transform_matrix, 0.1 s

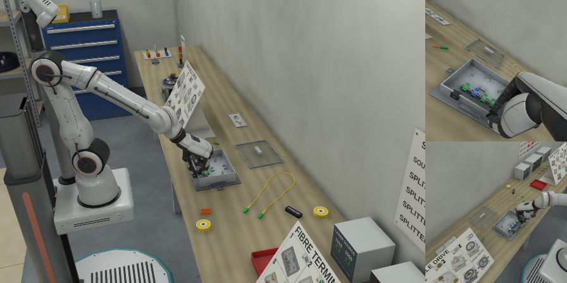R 452 -42 55, -6 7 -100, 100 -3 -6, 0, tips 22 52 176, 23 80 178, 9 64 89, -15 61 80, -31 59 72. Base. Camera 189 -1406 952, 21 85 -48, 97 -25 -4
matrix: 0.029 0.998 -0.056 0.452 0.997 -0.025 0.069 -0.042 0.067 -0.058 -0.996 0.055; gripper: 0.000; thumb: 0.022 0.052 0.176; index: 0.023 0.080 0.178; middle: 0.009 0.064 0.089; ring: -0.015 0.061 0.080; little: -0.031 0.059 0.072
base: 0.000 0.000 0.000

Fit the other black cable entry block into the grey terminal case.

matrix: 0.029 0.998 -0.053 0.452 0.997 -0.026 0.068 -0.043 0.066 -0.055 -0.996 0.050; thumb: 0.023 0.063 0.172; index: 0.025 0.069 0.174; ring: -0.015 0.061 0.079; little: -0.030 0.059 0.073
